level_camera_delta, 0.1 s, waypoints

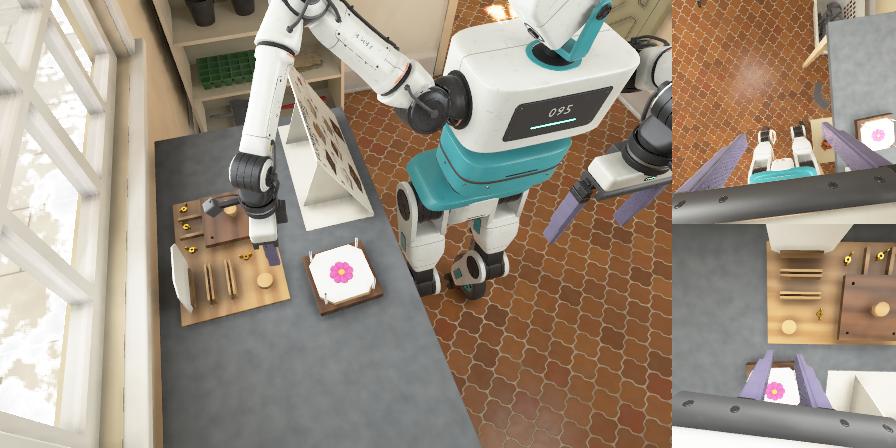R -144 789 467, 1 100 0, -14 0 99, 36. L 429 604 407, 0 100 0, -97 0 -26, 128. Base. Camera 1769, -1 83 56, 100 1 0

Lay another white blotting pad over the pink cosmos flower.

R393480489500579501492 L500500500 B500500500
